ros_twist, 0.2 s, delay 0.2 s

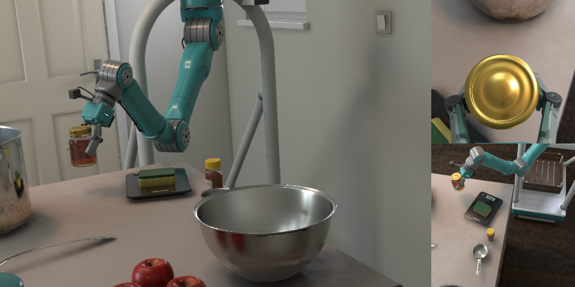R 799 -602 1030, 25 -58 -77, -91 -40 0, 69. Camera 2477 -962 1436, -89 40 -24, 42 90 -7

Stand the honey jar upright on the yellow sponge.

twist: {linear: {x: 0.116, y: 0.183, z: 0.012}, angular: {x: 0.00, y: 0.00, z: 0.31}}
gripper: {position: 0.058}
